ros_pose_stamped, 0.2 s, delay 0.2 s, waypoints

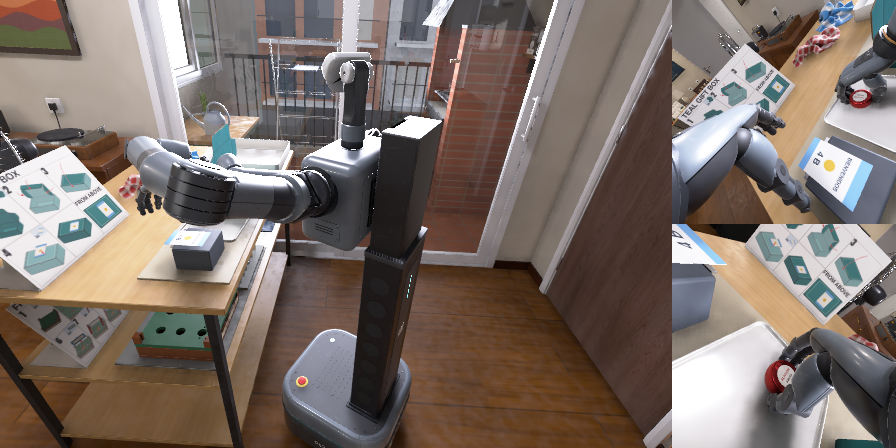R 573 96 28, 0 0 -100, 79 61 0, 49, tips 17 15 123, 27 80 125, 6 81 124, -15 76 121. L 467 298 184, 0 0 -100, -100 -1 0, 96, tips 17 13 122, 29 -106 123, 6 -107 125, -18 -107 121. Base. Camera -350 801 679, 41 -75 -52, -87 -50 4
right_pose: {position: {x: 0.5732, y: 0.0958, z: 0.0279}, orientation: {x: -0.440, y: -0.898, z: -0.001, w: 0.003}}
right_gripper: {position: 0.0491}
right_thumb: {thumb_x: 0.0165, thumb_y: 0.0148, thumb_z: 0.1233}
right_index: {index_x: 0.0266, index_y: 0.0798, index_z: 0.1246}
right_middle: {middle_x: 0.0056, middle_y: 0.0810, middle_z: 0.1243}
right_ring: {ring_x: -0.0152, ring_y: 0.0761, ring_z: 0.1214}
left_pose: {position: {x: 0.4672, y: 0.2979, z: 0.1842}, orientation: {x: 0.710, y: -0.705, z: 0.000, w: 0.002}}
left_gripper: {position: 0.0960}
left_thumb: {thumb_x: 0.0169, thumb_y: 0.0126, thumb_z: 0.1220}
left_index: {index_x: 0.0291, index_y: -0.1060, index_z: 0.1235}
left_middle: {middle_x: 0.0056, middle_y: -0.1069, middle_z: 0.1246}
left_ring: {ring_x: -0.0180, ring_y: -0.1070, ring_z: 0.1210}
base: {forward: 0.0000, left: 0.0000, turn_left: 0.000}

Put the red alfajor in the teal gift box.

right_pose: {position: {x: 0.5689, y: 0.0917, z: 0.0716}, orientation: {x: -0.440, y: -0.898, z: -0.001, w: 0.003}}
right_gripper: {position: 0.0337}
right_thumb: {thumb_x: 0.0175, thumb_y: 0.0276, thumb_z: 0.1222}
right_index: {index_x: 0.0256, index_y: 0.0708, index_z: 0.1236}
right_middle: {middle_x: 0.0056, middle_y: 0.0750, middle_z: 0.1234}
right_ring: {ring_x: -0.0152, ring_y: 0.0743, ring_z: 0.1214}
left_pose: {position: {x: 0.4674, y: 0.2979, z: 0.1841}, orientation: {x: 0.707, y: -0.707, z: 0.000, w: 0.000}}
base: {forward: 0.0002, left: 0.0000, turn_left: -0.001}
